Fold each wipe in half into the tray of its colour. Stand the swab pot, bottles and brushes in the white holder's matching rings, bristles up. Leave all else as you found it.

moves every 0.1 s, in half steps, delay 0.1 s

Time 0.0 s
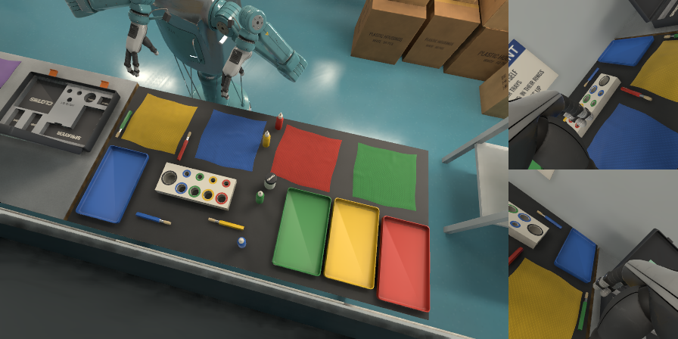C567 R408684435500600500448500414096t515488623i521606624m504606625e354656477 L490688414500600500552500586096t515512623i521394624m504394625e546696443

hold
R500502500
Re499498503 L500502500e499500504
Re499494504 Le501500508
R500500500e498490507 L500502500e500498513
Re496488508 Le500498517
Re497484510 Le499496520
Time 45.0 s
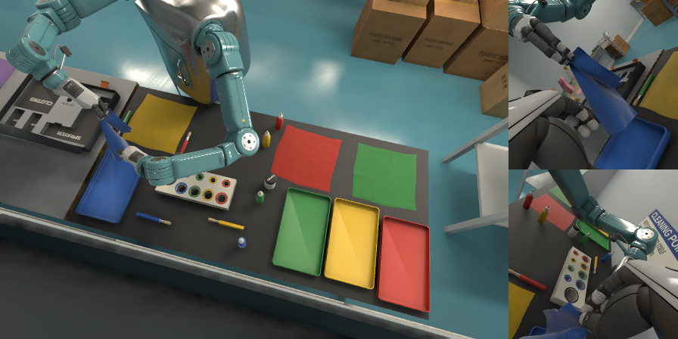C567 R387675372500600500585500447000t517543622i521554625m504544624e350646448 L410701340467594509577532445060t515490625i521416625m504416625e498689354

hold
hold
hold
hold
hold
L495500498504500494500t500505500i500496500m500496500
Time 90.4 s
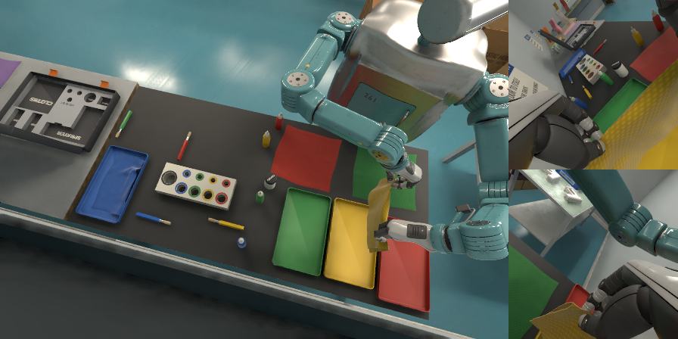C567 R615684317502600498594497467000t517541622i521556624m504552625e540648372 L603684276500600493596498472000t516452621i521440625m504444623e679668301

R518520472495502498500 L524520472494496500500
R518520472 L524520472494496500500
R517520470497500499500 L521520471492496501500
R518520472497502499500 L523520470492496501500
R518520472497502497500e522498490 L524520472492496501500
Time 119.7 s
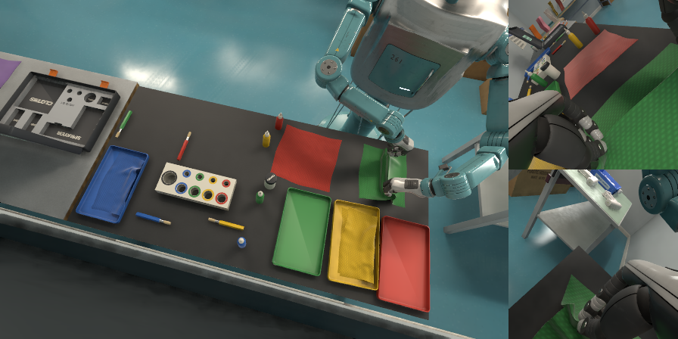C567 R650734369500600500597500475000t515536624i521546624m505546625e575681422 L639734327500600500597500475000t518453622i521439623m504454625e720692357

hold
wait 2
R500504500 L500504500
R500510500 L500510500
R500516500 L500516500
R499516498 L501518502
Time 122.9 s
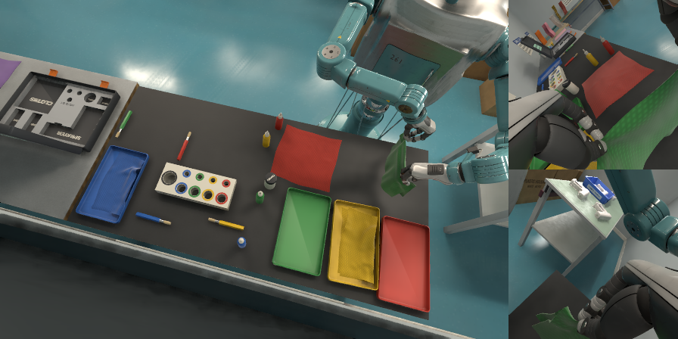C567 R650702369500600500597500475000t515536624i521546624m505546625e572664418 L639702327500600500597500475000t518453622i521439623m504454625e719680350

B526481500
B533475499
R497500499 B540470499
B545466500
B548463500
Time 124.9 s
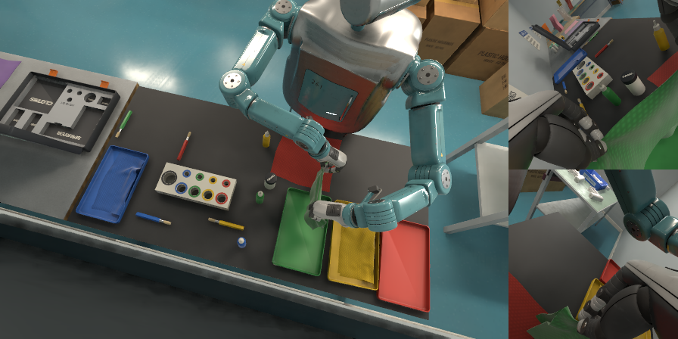C567 R572702338500600500597500474000t515536624i521546624m505546625e494664388 L561702296500600500597500474000t518453622i521439623m504454625e640680319

hold
hold
hold
hold
hold
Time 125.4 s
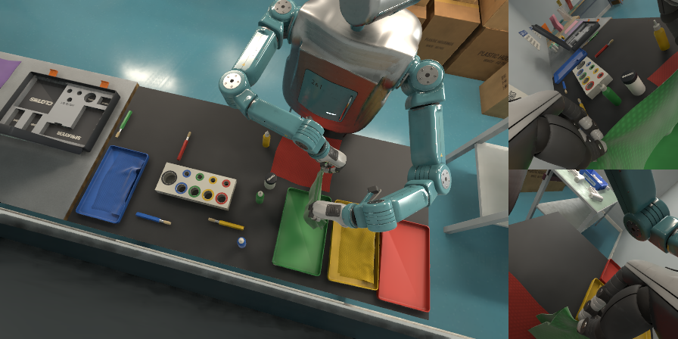C567 R571702338500600500597500474000t515536624i521546624m505546625e494664388 L560702296500600500597500474000t518453622i521439623m504454625e640680319

hold
hold
hold
hold
hold
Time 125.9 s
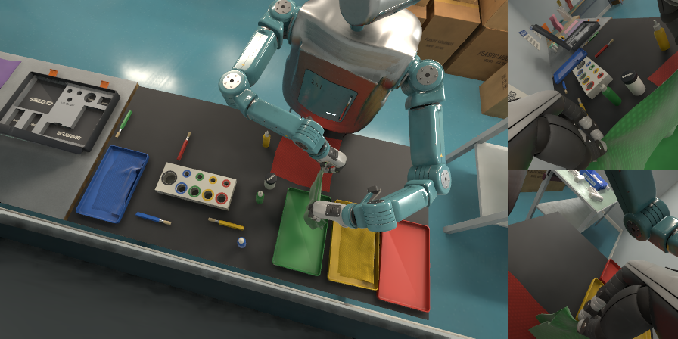C567 R571702338500600500597500474000t515536624i521546624m505546625e494664388 L560702296500600500597500474000t518453622i521439623m504454625e640680319

hold
hold
hold
hold
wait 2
R502500495 L502500495
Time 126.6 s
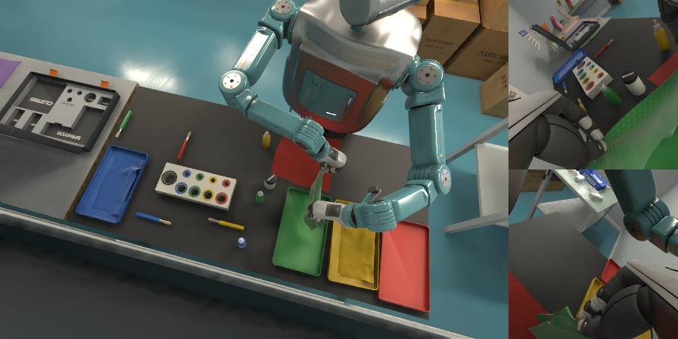C567 R571702338500600500597500474000t515536624i521546624m505546625e494664388 L560702296500600500597500474000t518453622i521439623m504454625e640680319

R505500490 L505500490498500501500
R507500485 L507500485
R510500479499502498500 L510500479496500499500
R511500472497502499500 L512500474496500499500
R512502468 L514500469496498499500
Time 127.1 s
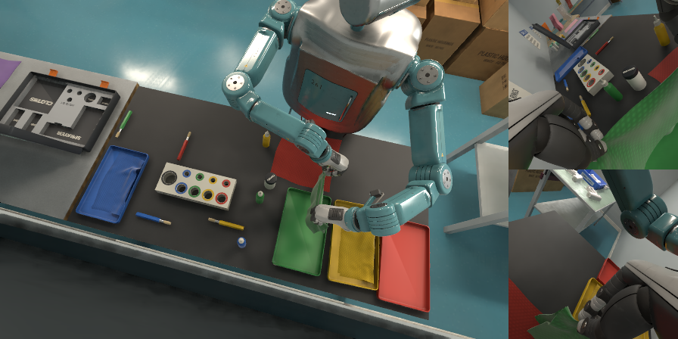C567 R573702334501600500596499474000t515536624i521546624m505546625e497664386 L562702293500600498597499474000t518453622i521439623m504454625e641679319

R514502467497502499500 L515500467494498500500
R514502467e525486487 L515500467494500500500
R514500467e524474485 L514502469494500500500
R515500467497502499500e526472484 L514502469494498500500
R515500465e529478485 L515502467494498500500
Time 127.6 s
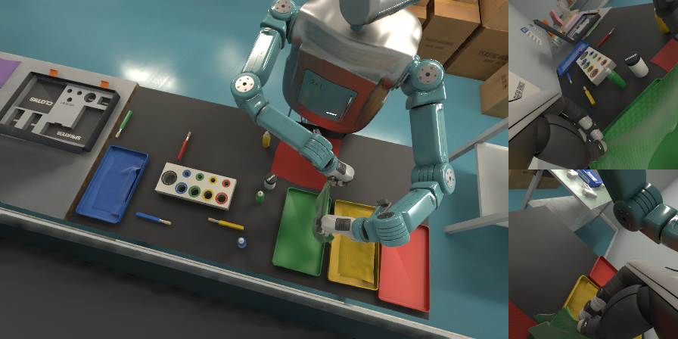C567 R577703326501600498596498473000t515536624i521546624m505546625e503661383 L566703284500600493597498475000t518453622i521439623m504454625e642678318

R513500465e532486488 L514498467494500500500
R514500467499502498500 L514500467494500500500
R514500467497504499500 L514502467
R514504467 L514504467494498500500
R513506465497502499500 L514504467494498500500
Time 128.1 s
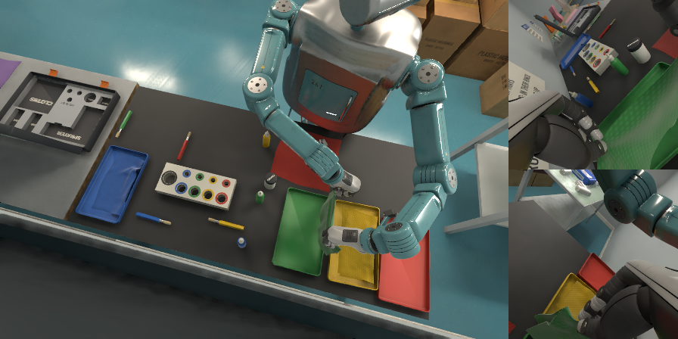C567 R581703317502600497595497470000t515536624i521546624m505546625e512658379 L570703275500599488597497476000t518453622i521439623m504454625e642676318

R513506465497502499500 L514506467494498500500
R512508468 L512508468494500500500
R511512471497502499500 L511512471494500500500
R510516475 L511516477494500500500
R509522484 L510522486
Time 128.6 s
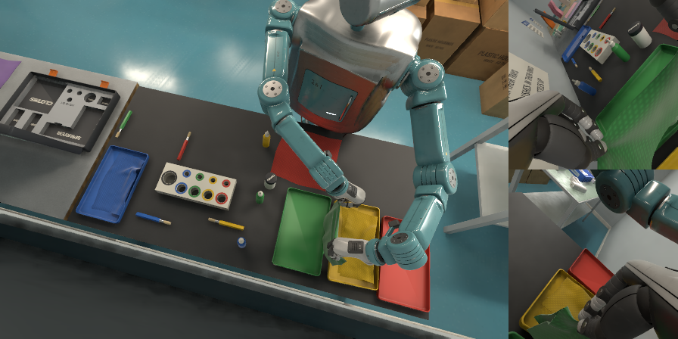C567 R584705308503600496595495469000t515536624i521546624m505546625e524659377 L573705267500599483597496477000t518453622i521439623m504454625e641675317

R506528493 L506530493
R496532499 L496532501
R484530504 L485530505
R475524507499502498500 L475524507499500498500
R471520508 L470520507
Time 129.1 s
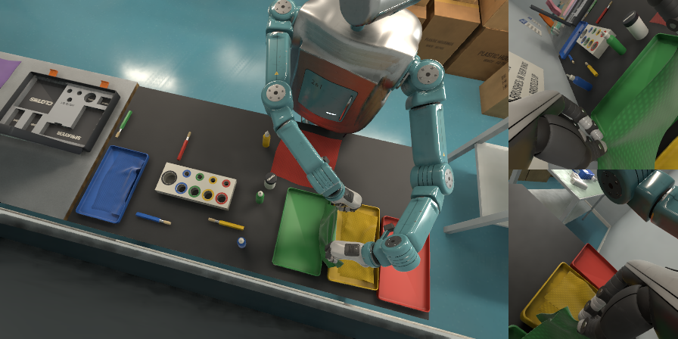C567 R582713308504600495595495469000t515536624i521546624m505546625e524664378 L572713266500598482597495477000t518453622i521439623m504454625e639678318

R469518507499500496500 L469518507499500496500
R469520507 L469518509
R469520507501500497500 L469520509499500496500
R471522508501500497500 L471522508
R473522508499500496500e471512508 L472522506
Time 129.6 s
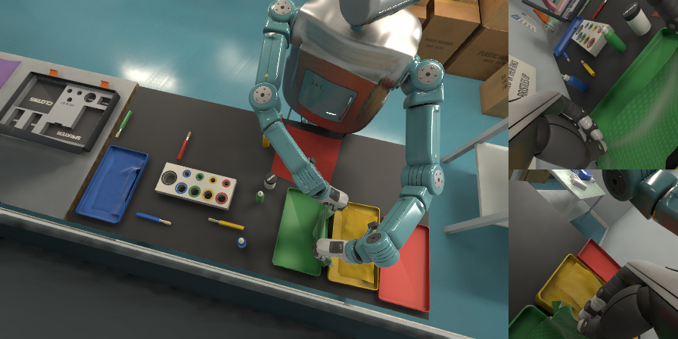C567 R575718309506600495595493469000t515536624i521546624m505546625e517668380 L564718268503598481597493477000t518453622i521439623m504454625e634679319

R473522508 L473524508499500498500
R473522508499500498500 L471524508
R471524508 L471522508499500498500
R470524507501500497500 L470522507499500498500
R472522506 L472522506
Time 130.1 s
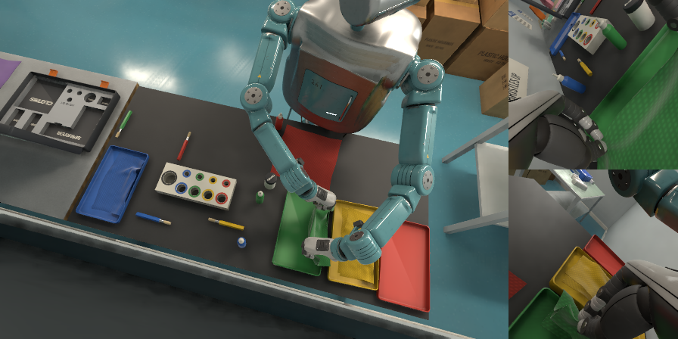C567 R567725311508599494594490469000t515536624i521546624m505546625e510672383 L556725270505598481597491477000t518453622i521439623m504454625e627681320

R471524508499500498500 L473522508499500498500
R471522508499500498500 L473522508
R470522507499500498500 L471522508499500498500
R473522508499500498500 L470520507499500498500
R471522508499500498500 L470520507499500498500
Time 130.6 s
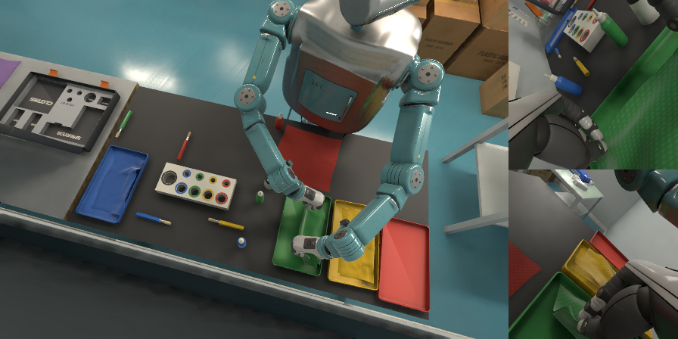C567 R559731313510599494594488469000t515536624i521546624m505546625e505677386 L549731272506598481597489477000t518453622i521439623m504454625e619682321

R470522507499500498500 L471522508499500498500
R470522507 L471522508
R473522508499500498500 L473522508499500498500
R475520507 L475518507499500498500
R481516505 L479516506499500498500
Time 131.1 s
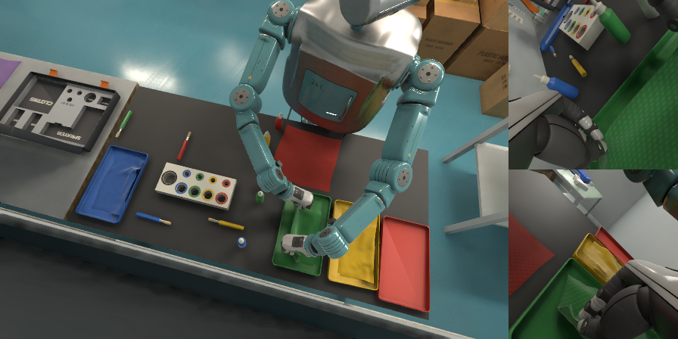C567 R552736315512599493594487469000t515536624i521546624m505546625e501681389 L541736274508598480597487477000t518453622i521439623m504454625e611681324

R484510504 L484512504
R489508504499500498500 L490508502
R494504502 L494504500
hold
hold
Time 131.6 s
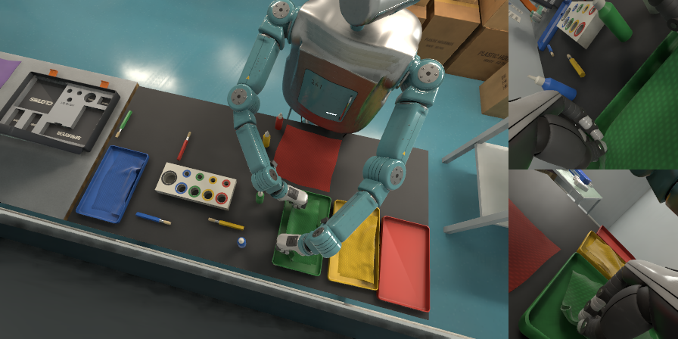C567 R550738316513599493594486469000t515536624i521546624m505546625e500682391 L539738274509598480596487477000t518453622i521439623m504454625e607681325

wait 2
Rt502515495i499492496m500497498 Lt499493497i500504500m500503498
Rt501505498i500504500m499507500 Lt498503500i500500501m500493500
Rt501494500i501516501m499514501 Lt497516502i500495501m500487499
Rt501489501i501519501m500517501 Lt496520503i500494501m500483501
Rt501488501i501517500m500516500 Lt497520503m500482501
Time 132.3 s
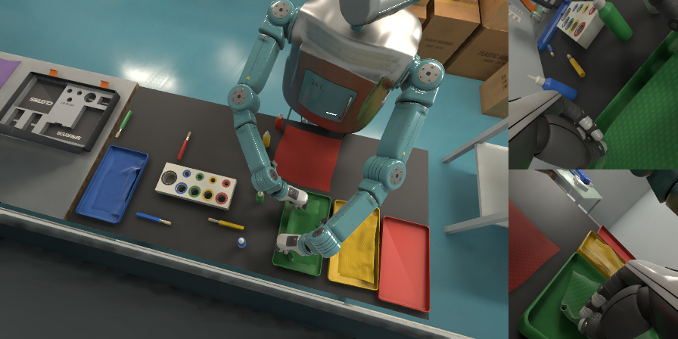C567 R550738316513599493594486469005t515535623i521556625m504555625e500682391 L539738274509598480596487477005t517461623i521437625m504446624e607681325

Rt500493501i500508500m500509500 Lt499509501m500489501
Rt500498500 Lm500495500
hold
R500496500 L501496502m500501500
R498488501 L499488503
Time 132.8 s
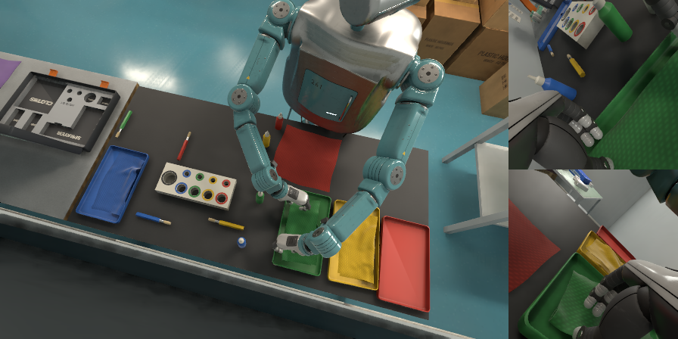C567 R550738316513599493594486469026t515526624i521568625m504567625e500682391 L539738274509598480596487477027t515474624i521433625m504432625e607681325

R496478501e487482498 L499478504
R497470503e482478498 L498466507
R499458504501500502500t500494500i500505500m500506500 L501458508501500502500t500505500i500494500m500494500
R504450505501500504500t500489500i500511500m500512500 L507450508501500504500t500511500i500489500m500489500
R509444507502500506500t500484500i500515500m500516500 L515444507505500507500t500515500i500484500m500484500
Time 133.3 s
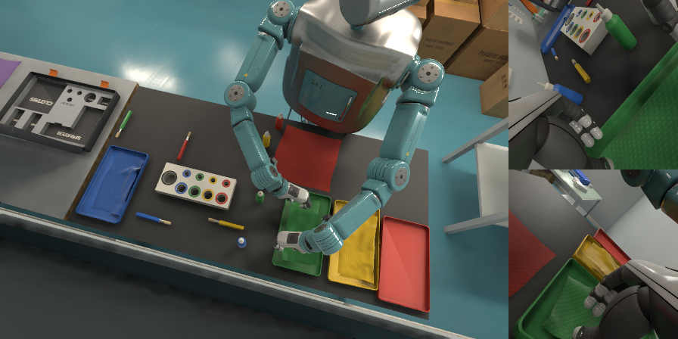C567 R549732316512599493594486469028t515525624i521569625m504568625e497678391 L539731276508598480597487477028t515475625i521432625m504432625e611680323

R516444509501500508500t500485500i500515500m500515500 L524444506506500511500t500515500i500485500m500485500e545494484
R522446509502500510500 L528446507507502512500
R527446509502500510500 L530448506507502512500
R525452510502500510500 L529452504507502512500
R521458510501500508500 L525458504506500511500
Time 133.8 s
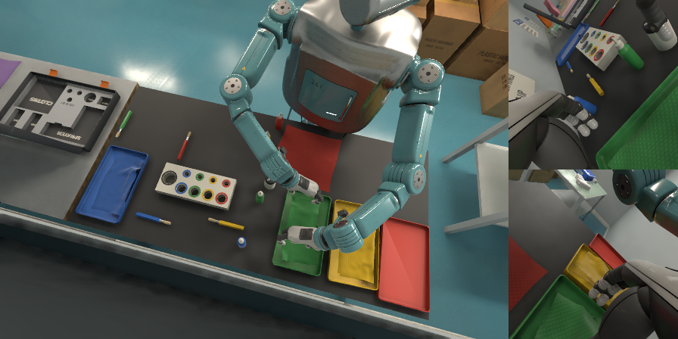C567 R554717319504600494595494469065t515507624i521587625m504587625e494668389 L544717278499599484597497476065t515493625i521413625m504413625e622680320

R515466507502500506500 L520468503505500509500
R510474505501500504500 L513478502505502507500
R508486504501500504500 L509486501
R503494501
hold
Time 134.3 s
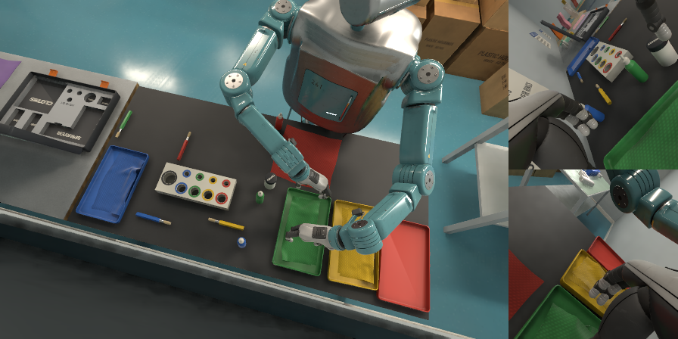C567 R557709321498600495595500468066t515507624i521587625m504588625e495662387 L549709279492599488597505475066t515494625i521413625m504413625e628679319

hold
hold
B498500503
B492498513
B483496527
R503498503 B475493541
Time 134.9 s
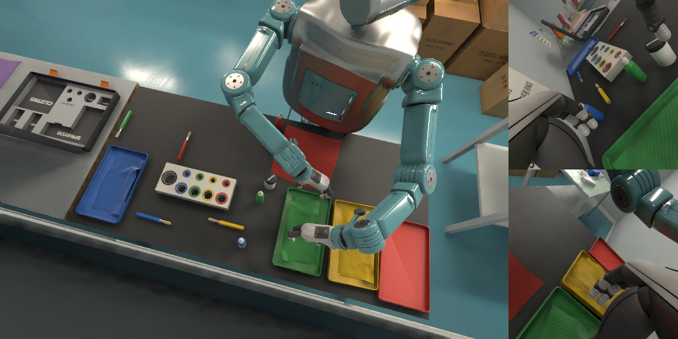C567 R561709321499600495596500471066t515507624i521587625m504588625e498662386 L554709280492599488597505478066t515494625i521413625m504413625e634679324

B468491552
B463489561
B459488567
B456487571
B456486572
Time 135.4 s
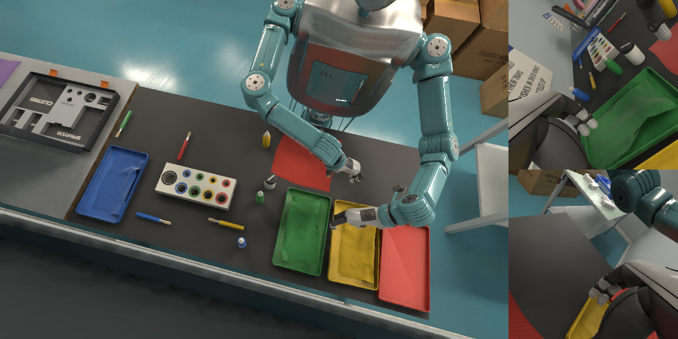C567 R588709335500600495600500490066t515507624i521587625m504588625e513662386 L589709292495599487600505497066t515494625i521413625m504413625e658679349

B458487570
B461488566
B465490558
B471492548
B478494536
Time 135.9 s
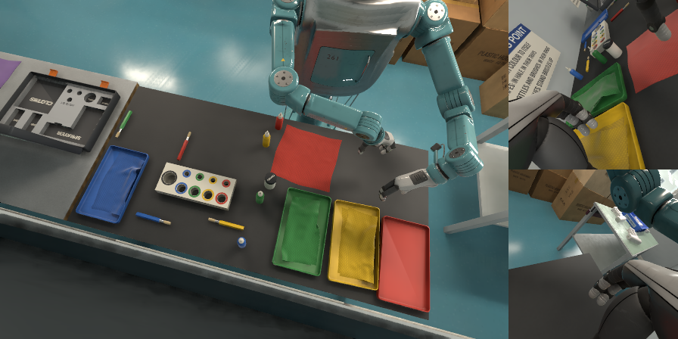C567 R619709361501600495599500516066t515507624i521587625m504588625e533662390 L631709320498599485597505523066t515494625i521413625m504413625e682679392

B487496522
B495498509
hold
hold
hold
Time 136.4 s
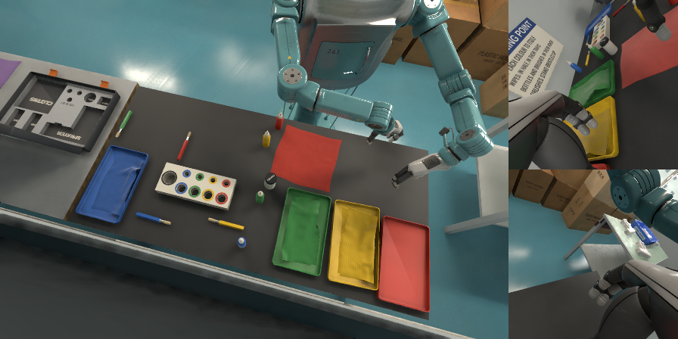C567 R626709369501600495597500524066t515507624i521587625m504588625e538662393 L641709329499599485595505530066t515494625i521413625m504413625e687679406

hold
hold
hold
R486502497500502500500 L495500517502504499500
R471504489500506500500 L490502538504508499500
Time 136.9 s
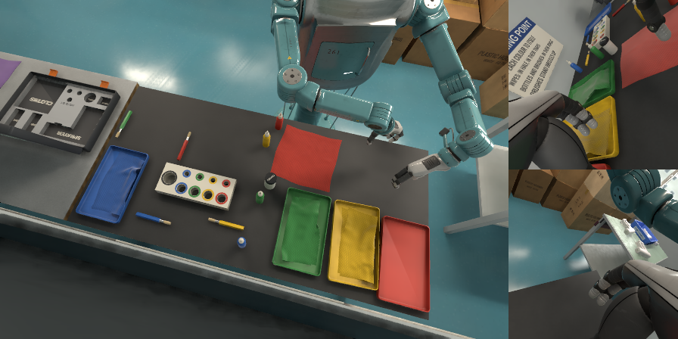C567 R626709369501600495597500524066t515507624i521587625m504588625e538662393 L641709330499599486595505530066t515494625i521413625m504413625e687679406

R451504484502510499500 L483502559508514499500
R441506479503514501500 L478504574510518498500
R434508477503514501500 L476504579512518498500
R433508480503514501500 L473504582512518498500
R432508478504514501500e444500510 L471504583513520500500
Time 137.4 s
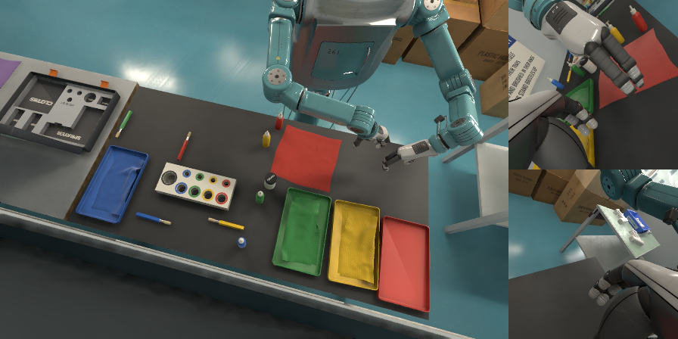C567 R612710364501600496599500513066t515507624i521587625m504588625e527664393 L636709347500600493599501517066t515494625i521413625m504413625e692683410

R434508477504514501500e448498510 L467508578513520500500
R434508477503514501500e449500512 L454516566508518499500
R435506473502516499500e452502513 L435524556506518498500
R434506471502518499500 L424528549504520499500
R432504461502522499500m494502500 L417532554502526499500m506500500
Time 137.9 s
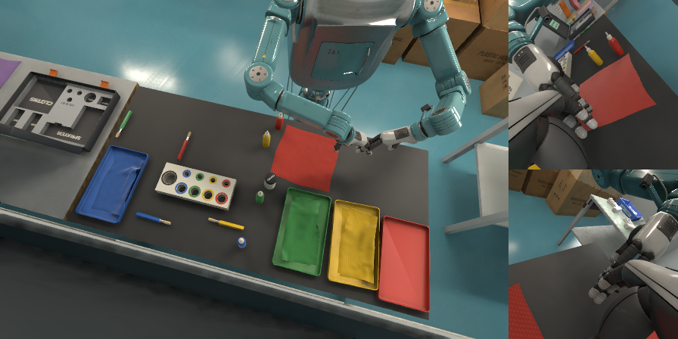C567 R592714359500600498600500501064t515507624i522587625m508584626e509665397 L623713365500600501600500502065t515494625i521413625m500415625e690689412

R440506471504520501500 L415532548498524501500m506497500
R437520478503518501500m499501500 L425526538498520501500m501499500
R438528482502518499500 L426526538500518500500
R441534483502518499500 L424526536500518500500m499500500
R443538483500518500500 L424528536500516500500
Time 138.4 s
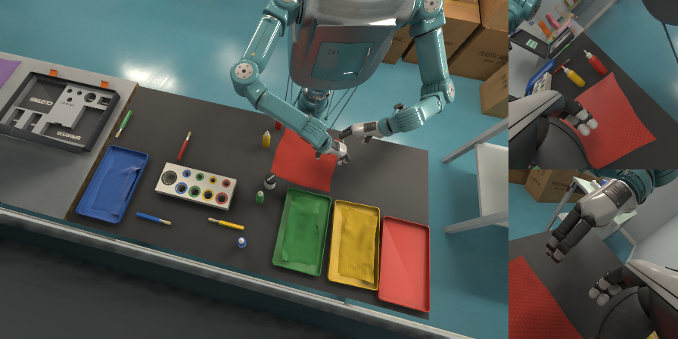C567 R577718353500600500599500486066t515506624i521587625m503588626e502666401 L604720375500600500599500486066t515494625i521413625m504412625e681693411

R443538483501518502500e469506520 L426528538498516501500
R441538485501516502500 L426528538498516501500
R443536485500516500500 L426526538500516500500
R448538485500516500500 L431526534500516500500
R455538489498512501500 L438528529500512500500
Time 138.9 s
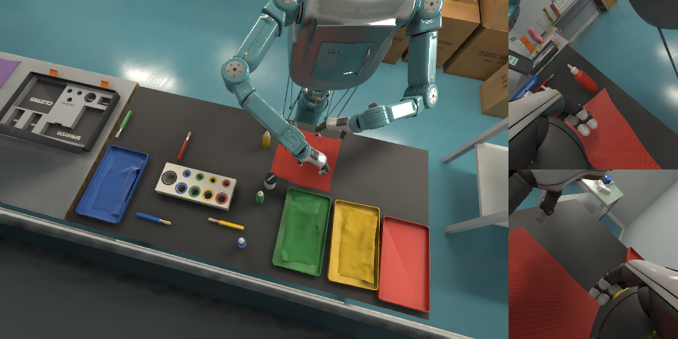C567 R562728349500600501596500471066t515506624i521587625m503588626e494670406 L584728385500600500596500471066t515494625i521413625m504413625e667697409

R471540491498508501500 L449534523500508500500
R483542495 L459538517
R493540498500502500500 L472540510
R497538499 L482540504
R500530500 L492536503
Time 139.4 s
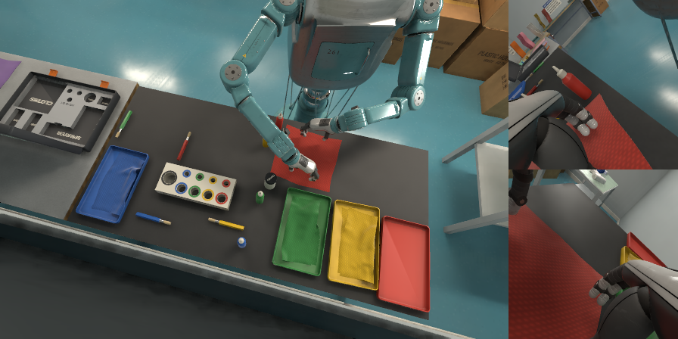C567 R557738347500600500594500466066t515506624i521587625m503588626e492675409 L573737389501600500594499466066t515494625i521413625m504413625e656700410

R500524500 L498530501
R502518499 L500524500
R502514499 L500518500
R500508500
Rm501500500 L502506499500500500500
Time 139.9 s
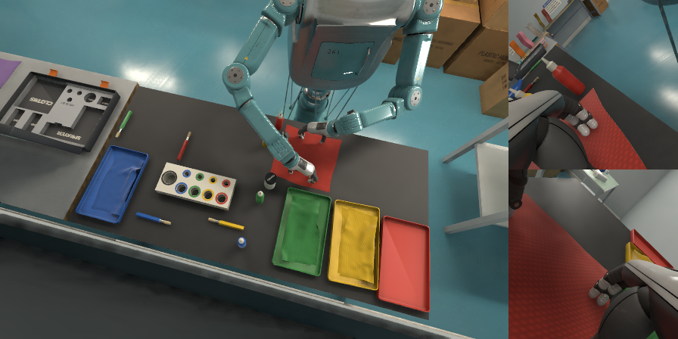C567 R557743347500600500594500466066t515506624i521587625m504587625e494678409 L572743390500600500594500466066t515494625i521413625m504413625e655703412

hold
hold
Rt500506500i500495500m500495500 Lt500496500i500505500m500505500
hold
Ri500495500 Li500505500
Rt500506500i500495500m500495500 Lt500495500i500505500m500505500
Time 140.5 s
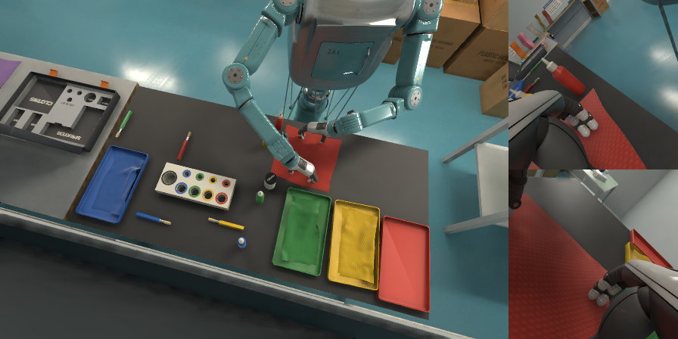C567 R557743347500600500594500466060t515509624i521583625m504585625e494678409 L572743390499600500594500466063t515493624i521416625m504416625e655703413

Ri500495500m500495500 Li500505500m500505500
Rt500505500i500495500 Li500505500
Rt500505500i500495500m500495500 Lt500495500i500505500m500505500
Rt500505500i500495500m500495500 Li500505500m500505500
Ri500495500m500495500 Lt500495500m500505500
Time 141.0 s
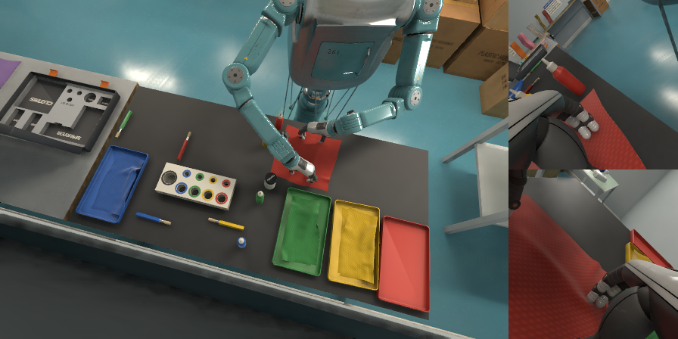C567 R557743347500600500594500466052t515512624i521578625m504581625e494678409 L572743390499600500594501466056t515490624i521419625m504420625e655703413

Rt500505500i500495500m500495500 Lt500495500i500505500m500505500
Ri500495500m500495500 Lt500495500m500505500
Rt500505500i500494500m500495500 Li500505500m500505500
Rm500495500 Lt500495500i500505500m500505500
Rt500505500i500498499m500495500 Li500505500m500505500
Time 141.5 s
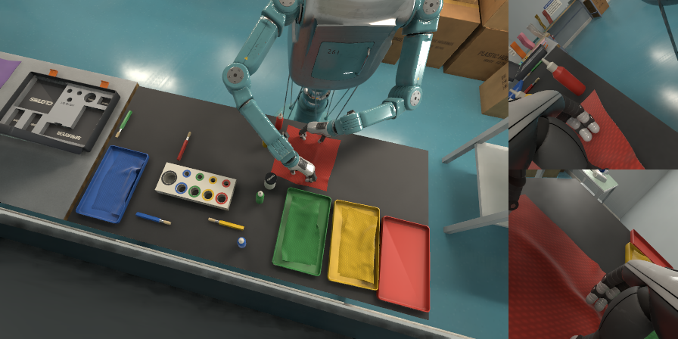C567 R557743347501600500594499466044t515516624i521575626m504576625e494678409 L572743390499600500594501466050t515488625i521422626m504423625e655703413

Rt500505500m500495500 Lt500495500i500505500m500506500
Rm500495500 Lt500495500i500506500
Rt500505500m500495500 Lt500495500i500506500m500501500
Rt500505500m500494500 Lt501495500i500506500
Rt500506500i500501501m500499500 Lt501495500i500506500
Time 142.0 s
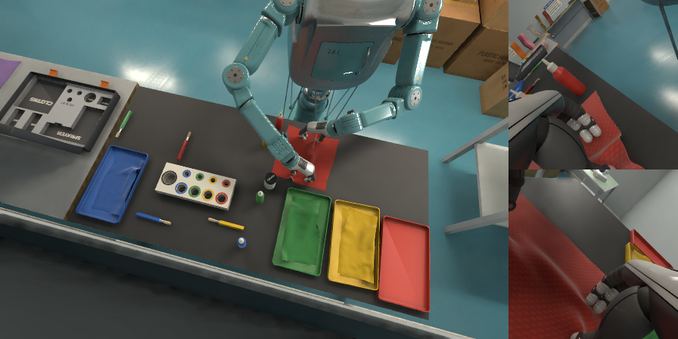C567 R557743347500600500594500466037t515520625i521573625m504571626e494678409 L572743390499600500594501466041t515482625i521428626m504425626e655703413

Rt500506500 Lt500494500i500508500
Rt500506499 Lt500494499i500503499
Rt500507500 Lt500494500
Lt500495500
Rt500503500
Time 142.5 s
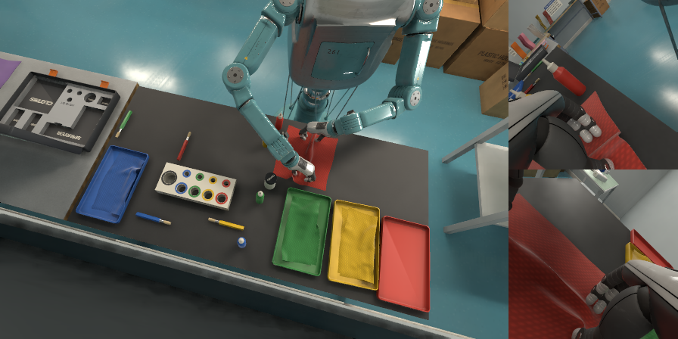C567 R557743347500600500594500466034t515524625i521575626m504572626e494678409 L571743390499600500594501466034t515475624i521428626m504425626e655703413

Rt500508498i500493499m500496499 Lt500495500i500501500
Rt501515496i500488498m500493498 Lt500495500
Rt501521494i500486497m500492498 Lt500494499
Ri500490497m500493498 Lt500494499
Ri500493498 Lt500494500
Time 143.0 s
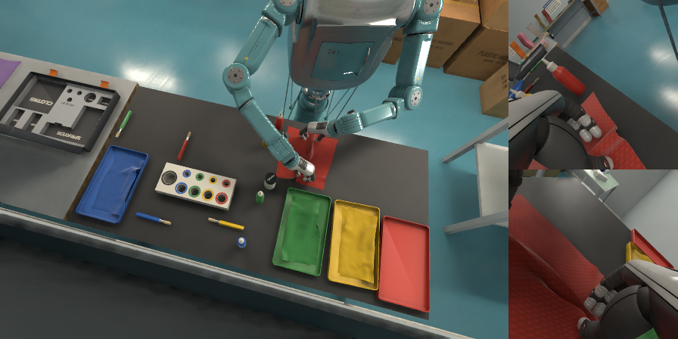C567 R557743347500600500594500466009t516540621i521562624m504566624e494678409 L572743390500600500594500466030t515472625i521430626m504424626e655703412

Rt500505498i500496499m500496499 Lt500496500
Rt500503499 Lt500495500
Rt500504499i500496499m500497500 Lt500494500
Lt500496500
Rt500505499i499495499m500498500 Lt501492497i500506499m500504499
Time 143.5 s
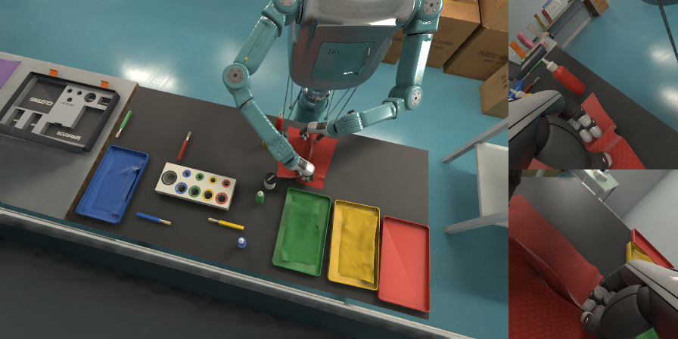C567 R557744347500600500594500466000t517545620i521560623m504560623e494678409 L572743389500600499594500466025t515467626i521430626m504425626e655703412

Ri499494499m500498500 Lt501485494i500511497m500507498
Rt500505498m500498500 Lt502479492i500514497m500508498
Rt501506498i500493498m500497500 Lt501485495i500509498
Lt501493497
Rt501507498i500493498 Lt501493497
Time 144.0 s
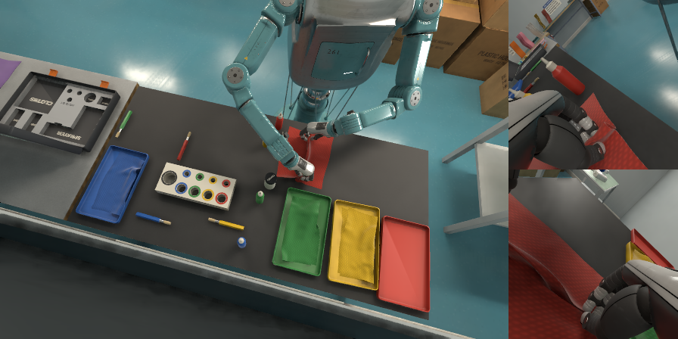C567 R557743347500600500594500466000t516545621i521559624m504559623e494678409 L572743389500600500594500466003t516454621i521440624m504432624e655703413

Ri500492498m501498500 Lt501492497i500506498m500502500
Rm501497499 Li500507498
Rt500508497 Lm500502500
Ri499491497m500497499 L502504499t501492497
Li500508498
Lt501491497
Rm500497499 Lm500501500
Rt500509496 Lm500502499
Lt501490496i499509498
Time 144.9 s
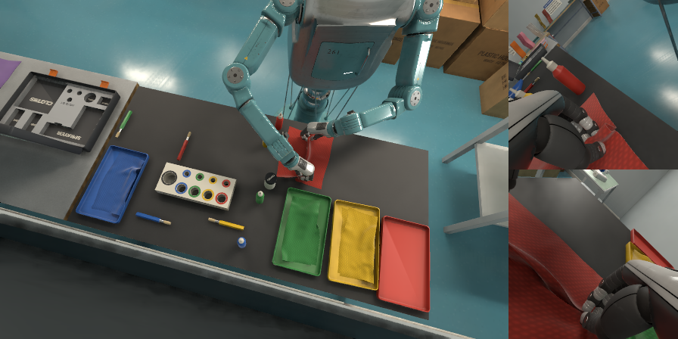C567 R557743347500600500594500466000t516545621i521559624m504557624e494678409 L572743389499600500594500466001t516454622i521439624m504436624e655703413

hold
R498506501 Li499509497
Lt501489495m500501500
Li500509497
L502506499
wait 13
R498502501 L504502499
R498496501 L504498499
R501488502 L501488497
R501480502e495482498 L499480498
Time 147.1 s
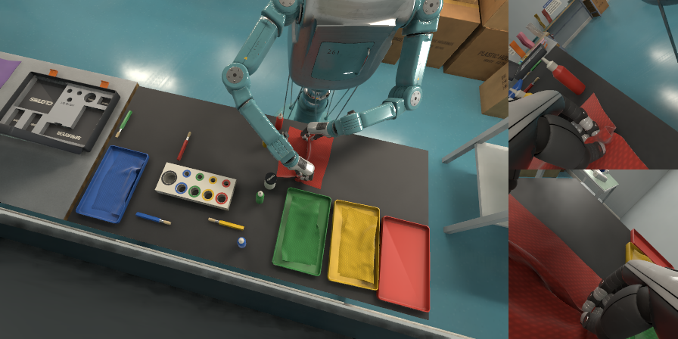C567 R557742347500600500594500466000t516545621i521559624m504557624e493677409 L572742389500600500594500466000t516454622i521440625m504436623e655702412

R501472502 L499472498
R501468502 L500468500
R503462501 L500462500m500501500
R502456499 L499456498
R499450498 L500450500
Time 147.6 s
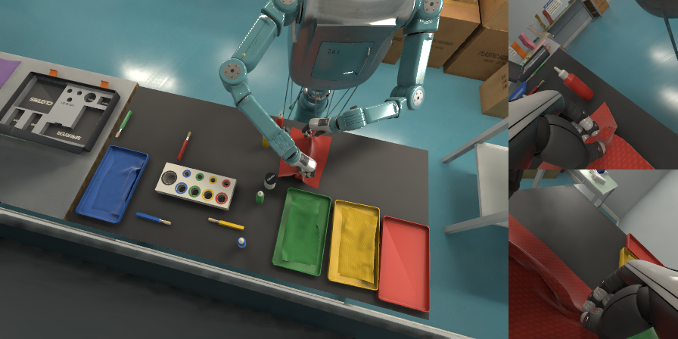C567 R557733348500600500594500466000t516545621i521559624m504556624e491672409 L572733389500600500594500466000t516453622i521440625m504437623e655699410

R500448500 L500446500
R500444500 L500446500
R500444500 L500446500
R500444500 L500444500
R500444500e495470498 L498444501
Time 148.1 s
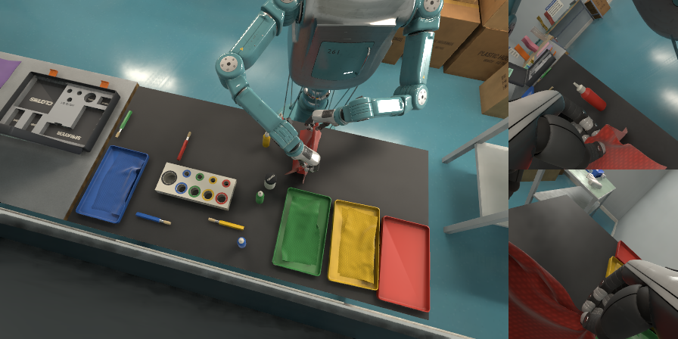C567 R557719348500600500594500466000t516545621i521559624m504556624e489666409 L572719389500600500594500466000t516453622i521440625m504437623e654694406

R500444500e495468498 L498444501
R500444500 L500444500
R500452500 L500452500
R500460500 L500460500
R500472500 L500472500
